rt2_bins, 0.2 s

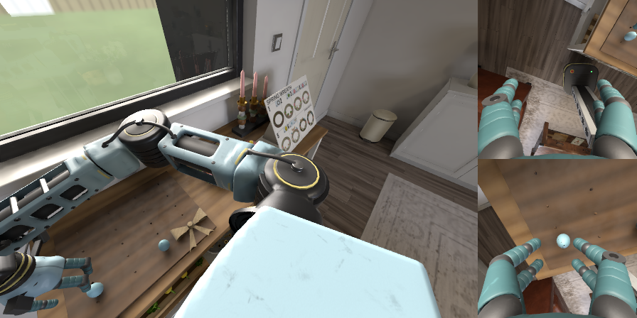R 470 28 97, 1 0 -100, -66 -75 0, 46, tips 19 -31 131, 19 31 131, -19 31 131, -19 -31 131. L 345 307 282, 0 0 -100, 0 -100 0, 112, tips 19 66 131, 19 -66 131, -19 -66 131, -19 66 131. Base. Head -67 45. Camera 85 -73 581, 27 -65 -71, -92 -39 0

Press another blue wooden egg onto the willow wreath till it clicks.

0 127 129 125 128 128 102 151 128 128 128 128 128 128 128 128 128 128 128 128 128 128 128 128 128 128 0 128 128 128 128 128 128 128 128 128 128 128 128 128 128 128 128 128
